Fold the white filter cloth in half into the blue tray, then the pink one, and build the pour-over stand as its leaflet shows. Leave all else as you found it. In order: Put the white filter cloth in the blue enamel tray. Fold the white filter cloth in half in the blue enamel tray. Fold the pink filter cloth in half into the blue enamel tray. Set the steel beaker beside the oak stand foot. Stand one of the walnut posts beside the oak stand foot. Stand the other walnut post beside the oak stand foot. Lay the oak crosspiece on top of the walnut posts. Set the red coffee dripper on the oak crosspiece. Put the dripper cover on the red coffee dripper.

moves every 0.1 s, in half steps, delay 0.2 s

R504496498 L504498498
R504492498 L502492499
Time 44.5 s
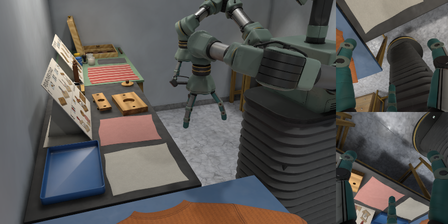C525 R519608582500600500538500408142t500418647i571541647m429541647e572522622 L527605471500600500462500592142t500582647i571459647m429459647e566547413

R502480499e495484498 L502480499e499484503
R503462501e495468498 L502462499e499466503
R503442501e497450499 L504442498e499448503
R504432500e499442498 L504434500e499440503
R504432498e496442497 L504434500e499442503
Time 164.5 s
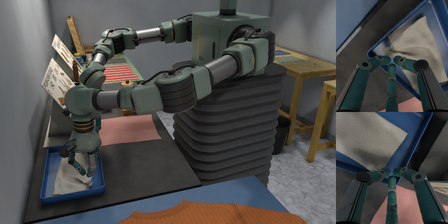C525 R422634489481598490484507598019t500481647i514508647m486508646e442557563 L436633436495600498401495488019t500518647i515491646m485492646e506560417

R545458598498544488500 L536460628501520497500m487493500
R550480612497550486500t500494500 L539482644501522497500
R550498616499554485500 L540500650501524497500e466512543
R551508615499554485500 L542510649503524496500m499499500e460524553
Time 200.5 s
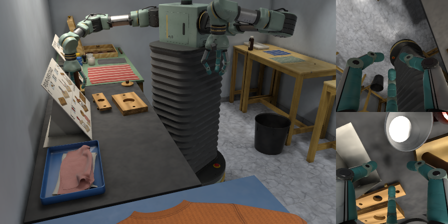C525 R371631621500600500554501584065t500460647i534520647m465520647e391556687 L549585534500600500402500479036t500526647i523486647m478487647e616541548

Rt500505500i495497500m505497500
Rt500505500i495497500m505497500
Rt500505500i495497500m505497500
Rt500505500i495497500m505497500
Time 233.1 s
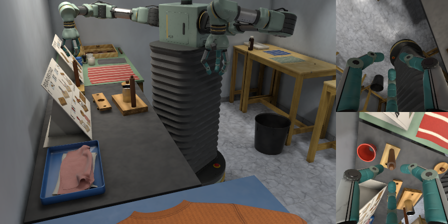C525 R362598661500600500599500513040t500472646i524514646m476514647e395543723 L549585534500600500402500479036t500526647i523486647m478487647e616541548

R503558501
R503556501
R503550501
R503534501
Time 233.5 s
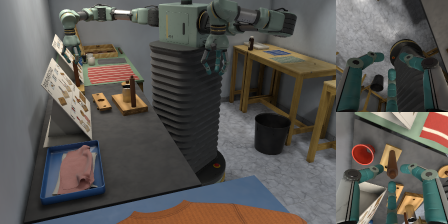C525 R362608660500600500599500513040t500472646i524514646m476514647e395547723 L548585534500600500402500479036t500526647i523486647m478487647e616541548

hold
hold
hold
hold
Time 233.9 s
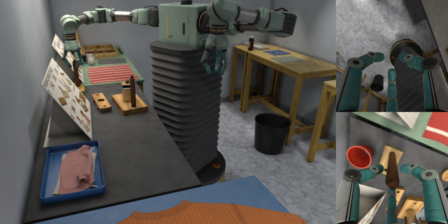C525 R362612660500600500599500513040t500472646i524514646m476514647e395549722 L548585534500600500402500479036t500526647i523486647m478487647e616541548

hold
hold
hold
R503498501
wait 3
Rt500505500i496498500m505497500
hold
Rt500505500i496498500m505497500
Rt500505500i496497500m505497500
Rt500505500i496497500m505497500
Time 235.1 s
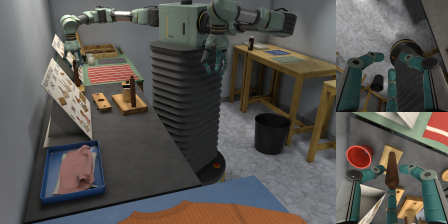C525 R362612660500600500599500513031t500477646i521512647m480512647e395549723 L548585534500600500402500479036t500526647i523486647m478487647e616541548

Rt500505500i496497500m505497500
Rt500505500i496498500m505497500
Rt500502499i496498498m504498498
Rt500506496i491495495m510494494
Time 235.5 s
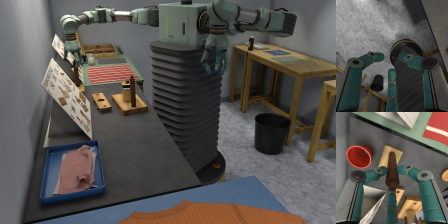C525 R362612660500600500599500513022t500481647i518510647m484509648e395549723 L548585534500600500402500479036t500526647i523486647m478487647e616541548

Rt500511494i485491492m515491491
Rt500512494i485491492m515491491
Ri485492492
hold
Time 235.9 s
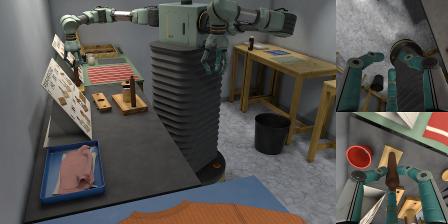C525 R362612660500600500599500513020t500482646i517509646m486508647e395549723 L548585534500600500402500479036t500526647i523486647m478487647e616541548

Rt500511495m514492492
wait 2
R503464501
R510436497
R546422476
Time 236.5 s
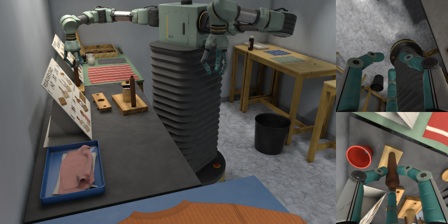C525 R362612660500600500599500513020t500482646i516509646m486508646e395548723 L548585534500600500402500479036t500526647i523486647m478487647e616541548

R589434455500502500500
R627456436
R643472427500504500500
R650486424
